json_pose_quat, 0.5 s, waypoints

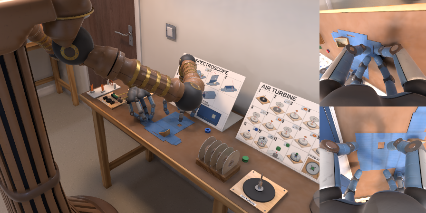R 667 -167 50, -15 0 -99, -71 70 10, 109, tips 0 -65 179, 64 0 179, 0 64 179, -65 0 179. L 527 -54 27, 0 -52 -85, -71 60 -37, 21, tips 0 20 178, 20 0 178, 0 -20 178, -21 -1 179. Base. Camera -346 -1121 978, 57 62 -54, 74 -68 -1
{"right": {"position": [0.667, -0.167, 0.050], "rotation": [0.070, 0.387, -0.919, -0.027], "gripper": 0.109, "thumb": [0.000, -0.065, 0.179], "index": [0.064, 0.000, 0.179], "middle": [0.000, 0.064, 0.179], "ring": [-0.065, 0.000, 0.179]}, "left": {"position": [0.527, -0.054, 0.027], "rotation": [0.102, 0.371, -0.889, 0.250], "gripper": 0.021, "thumb": [0.000, 0.020, 0.178], "index": [0.020, 0.000, 0.178], "middle": [0.000, -0.020, 0.178], "ring": [-0.021, -0.001, 0.179]}, "base": [0.000, 0.000, 0.000]}

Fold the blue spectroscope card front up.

{"right": {"position": [0.677, -0.167, 0.035], "rotation": [0.063, 0.392, -0.918, -0.025], "gripper": 0.110, "thumb": [0.000, -0.065, 0.178], "index": [0.065, 0.000, 0.178], "middle": [0.000, 0.065, 0.178], "ring": [-0.064, 0.000, 0.178]}, "left": {"position": [0.526, -0.053, 0.019], "rotation": [0.102, 0.370, -0.889, 0.248], "gripper": 0.011, "thumb": [0.000, 0.017, 0.176], "index": [0.011, 0.000, 0.174], "middle": [0.000, -0.011, 0.174], "ring": [-0.012, 0.000, 0.175]}}
